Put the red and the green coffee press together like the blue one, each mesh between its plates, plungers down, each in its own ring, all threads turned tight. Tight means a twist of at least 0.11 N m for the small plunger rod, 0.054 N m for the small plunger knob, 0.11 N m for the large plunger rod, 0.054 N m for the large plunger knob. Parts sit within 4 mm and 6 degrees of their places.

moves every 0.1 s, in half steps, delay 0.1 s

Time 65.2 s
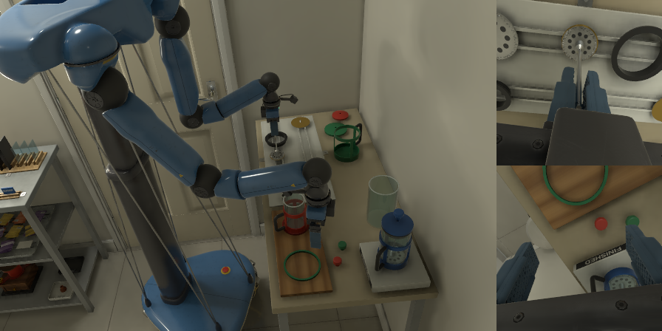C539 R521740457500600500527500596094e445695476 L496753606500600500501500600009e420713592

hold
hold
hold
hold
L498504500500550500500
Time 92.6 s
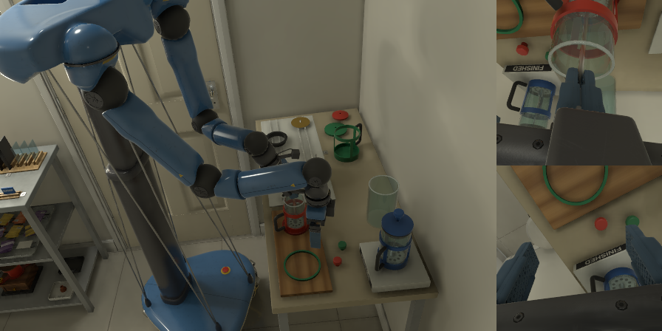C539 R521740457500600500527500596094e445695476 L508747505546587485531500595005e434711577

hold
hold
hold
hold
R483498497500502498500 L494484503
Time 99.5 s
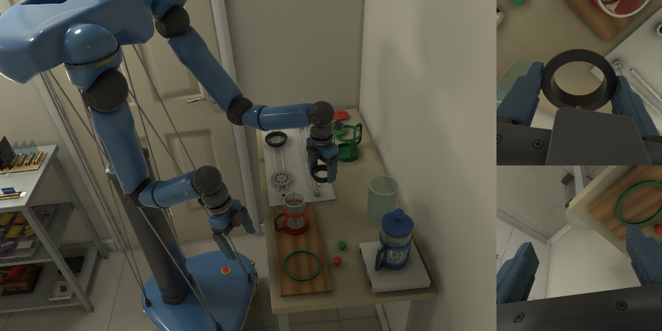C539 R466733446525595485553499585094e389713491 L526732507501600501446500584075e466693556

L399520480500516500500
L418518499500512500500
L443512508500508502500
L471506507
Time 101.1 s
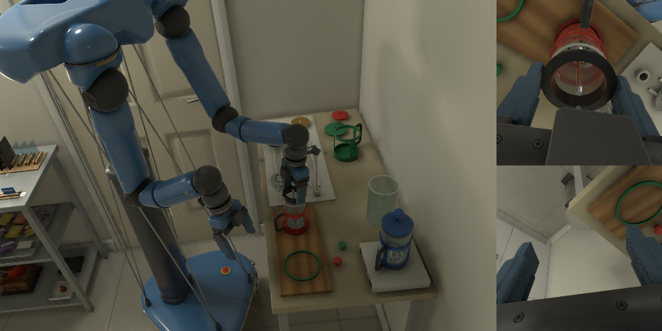C539 R466733446525595485553499585094e389713491 L507748506491599495456500590075e454701562

L505506503
L504506501
L502508500502500498500
L500510500506500489500
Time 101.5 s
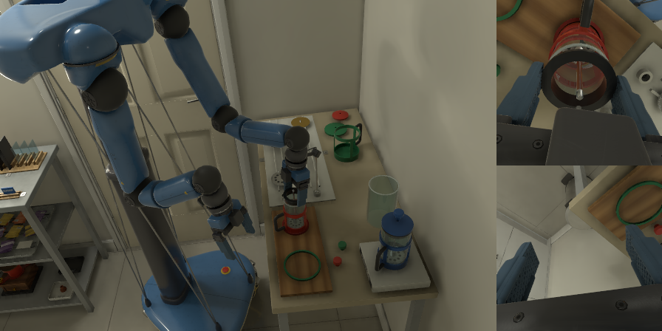C539 R466733446526595485553499585094e389712491 L508749506492600496456500590075e454701562

L498512498509500482500
L496512499506500487500
L498512500
L498508502
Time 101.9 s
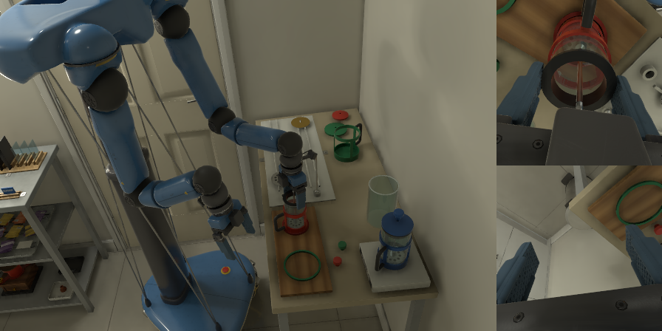C539 R465733446526595485553499585094e389713491 L507752506500600500456500590075e451703562

L500502502
hold
hold
L500500500500500498513
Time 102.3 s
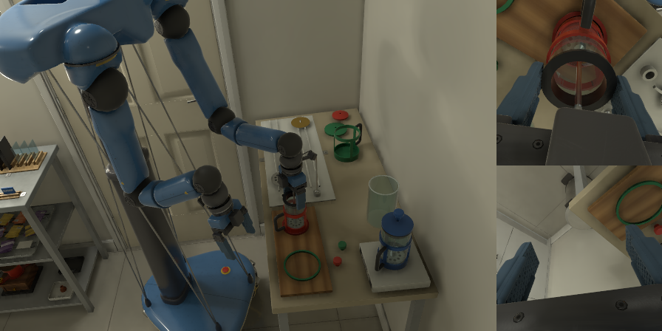C539 R466733446526595485553499585094e389712491 L507752506500600500456500590075e451703562

hold
hold
hold
hold
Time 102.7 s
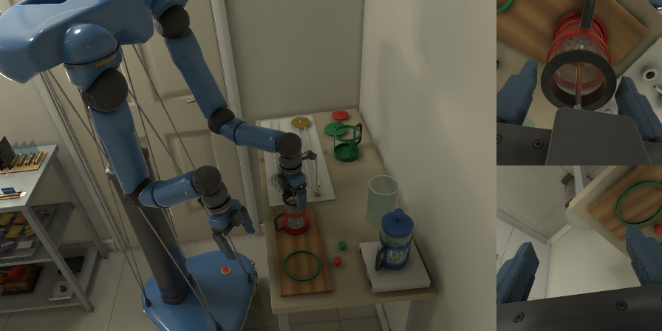C539 R466733446526595485553499585094e389713491 L507752506501600500456500590088e451703563

hold
L500496500
L500474500
L500450502500496500500
L499444508495482497500
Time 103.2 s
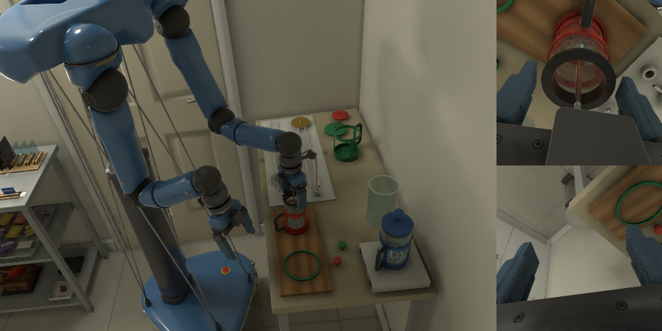C539 R466733446526595485553499585094e389712491 L507749506501600500455501589088e451702562

L498452523490466492500
L492478556486450490500
L488502588486438492506
L484522603489434496500
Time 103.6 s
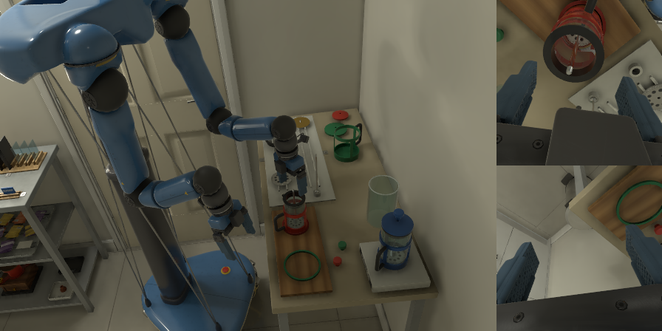C539 R466733446525595485553499585094e389712491 L507741512507600494436509576088e447706568

L485536604491436498500
L484546603492440501500
L484552601494440503500
L485556598497442505500
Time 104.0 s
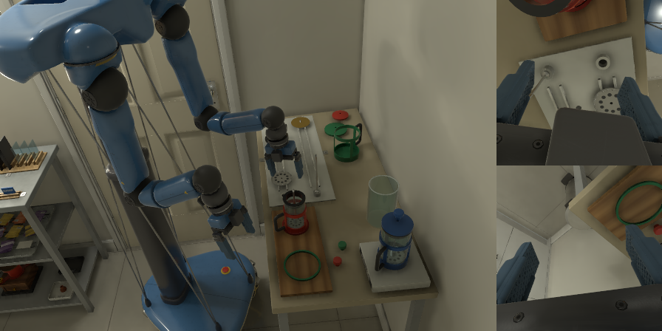C539 R466733446526595485553499585094e389713491 L503749538512599491406515530094e430712587

L485558596499442504500
L483562597499440506500
L482564593500440510500
L484560580502442512500
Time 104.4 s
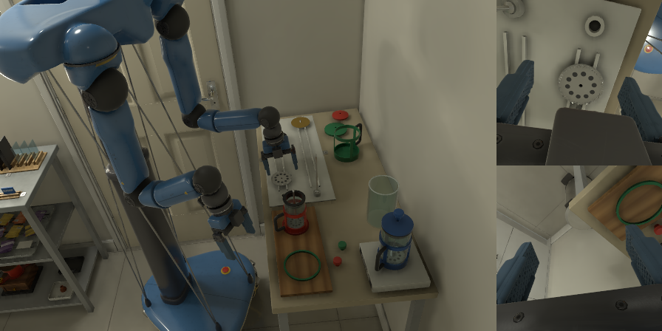C539 R466733446526595485553499585094e389713491 L499763559511599495402510484094e418713593

L489552561504448513500
L491540538504460513500
L495524519504472511500
L498510509
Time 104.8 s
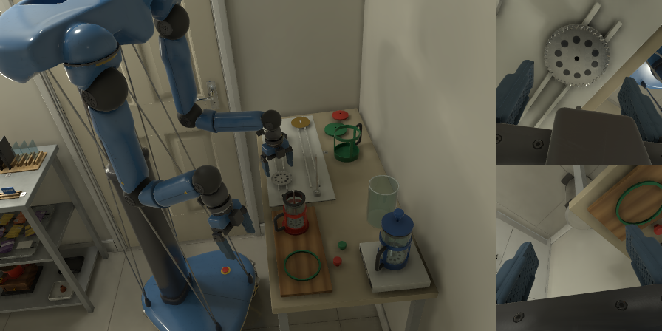C539 R466733446526595485553499585094e389712491 L496773571502600499413501451094e419713593

hold
L498498500500500500500
hold
L502502498
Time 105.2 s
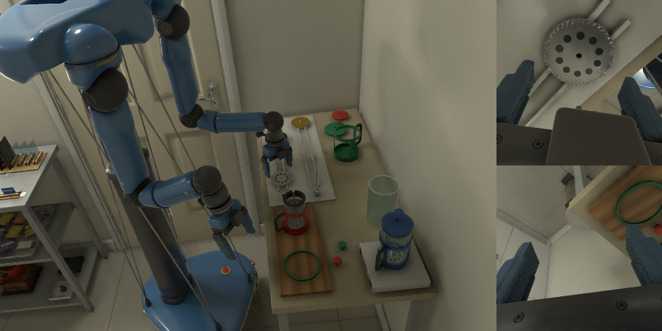C539 R466733446526595485553499585094e389712491 L496774571500600500415500448094e419713593

L509516492
L514528485
L512528488
L505524495
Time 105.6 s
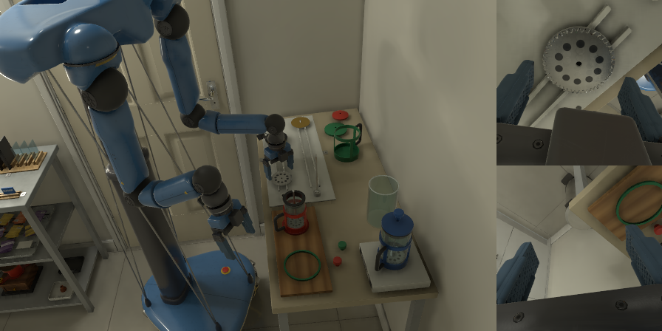C539 R466733446526595485553499585094e389713491 L498778569500600500415500448094e422713592

L502522498
L500520500500500500495
L500512500
hold
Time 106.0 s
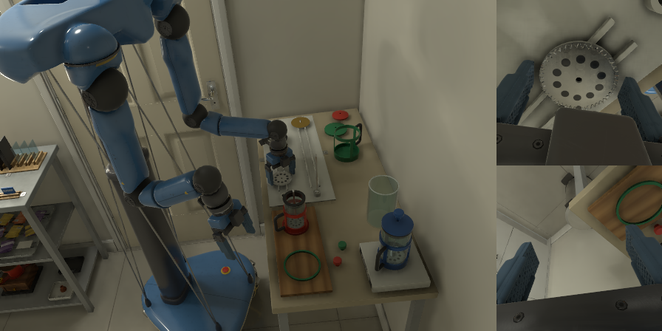C539 R466733446526595485553499585094e389713491 L498783569500600500415500448094e423713592

hold
L500498500500500500495
hold
L498500500500500500495
